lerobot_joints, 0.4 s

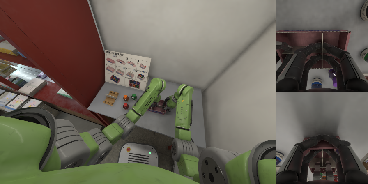R joints 4 -23 61 72 141 138 -45, 454 -170 33, 3 22 -98, -99 14 0, 0, tips 18 -6 146, 18 7 146, -18 7 147, -18 -7 147. L joints -34 11 30 72 120 147 55, 469 -61 40, 1 1 -100, 16 99 1, 0, tips 18 6 146, 18 -6 147, -18 -5 147, -18 7 146. Torso joints 691. Base. Camera 104 8 726, 56 8 -82, 13 -99 0
{"right_j1.pos": 4.3, "right_j2.pos": -23.0, "right_j3.pos": 60.9, "right_j4.pos": 71.5, "right_j5.pos": 140.7, "right_j6.pos": 138.4, "right_j7.pos": -44.5, "right_grip.pos": 0, "right_thumb_x.pos": 18.4, "right_thumb_y.pos": -6.0, "right_thumb_z.pos": 145.8, "right_index_x.pos": 18.4, "right_index_y.pos": 7.1, "right_index_z.pos": 145.7, "right_middle_x.pos": -18.4, "right_middle_y.pos": 7.5, "right_middle_z.pos": 146.8, "right_ring_x.pos": -18.4, "right_ring_y.pos": -6.8, "right_ring_z.pos": 146.6, "left_j1.pos": -34.1, "left_j2.pos": 10.9, "left_j3.pos": 30.2, "left_j4.pos": 71.5, "left_j5.pos": 119.8, "left_j6.pos": 147.2, "left_j7.pos": 54.9, "left_grip.pos": 0, "left_thumb_x.pos": 18.3, "left_thumb_y.pos": 6.4, "left_thumb_z.pos": 146.5, "left_index_x.pos": 18.4, "left_index_y.pos": -6.2, "left_index_z.pos": 146.6, "left_middle_x.pos": -18.4, "left_middle_y.pos": -5.3, "left_middle_z.pos": 146.5, "left_ring_x.pos": -18.4, "left_ring_y.pos": 7.4, "left_ring_z.pos": 145.9, "t1.pos": 690.6, "forward.pos": 0.0, "left.pos": 0.0, "turn_left.pos": 0.0}

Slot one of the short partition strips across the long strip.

{"right_j1.pos": 4.2, "right_j2.pos": -23.0, "right_j3.pos": 60.9, "right_j4.pos": 71.5, "right_j5.pos": 140.7, "right_j6.pos": 138.4, "right_j7.pos": -44.5, "right_grip.pos": 0, "right_thumb_x.pos": 18.4, "right_thumb_y.pos": -6.0, "right_thumb_z.pos": 144.8, "right_index_x.pos": 18.4, "right_index_y.pos": 6.1, "right_index_z.pos": 144.7, "right_middle_x.pos": -18.4, "right_middle_y.pos": 3.4, "right_middle_z.pos": 144.7, "right_ring_x.pos": -18.4, "right_ring_y.pos": -4.8, "right_ring_z.pos": 144.6, "left_j1.pos": -34.1, "left_j2.pos": 11.2, "left_j3.pos": 29.0, "left_j4.pos": 71.8, "left_j5.pos": 120.9, "left_j6.pos": 145.9, "left_j7.pos": 56.1, "left_grip.pos": 0, "left_thumb_x.pos": 18.3, "left_thumb_y.pos": 0.4, "left_thumb_z.pos": 143.5, "left_index_x.pos": 18.4, "left_index_y.pos": 2.9, "left_index_z.pos": 142.6, "left_middle_x.pos": -18.4, "left_middle_y.pos": 2.8, "left_middle_z.pos": 142.5, "left_ring_x.pos": -18.4, "left_ring_y.pos": -1.6, "left_ring_z.pos": 141.9, "t1.pos": 690.6, "forward.pos": 0.0, "left.pos": -0.1, "turn_left.pos": 0.0}
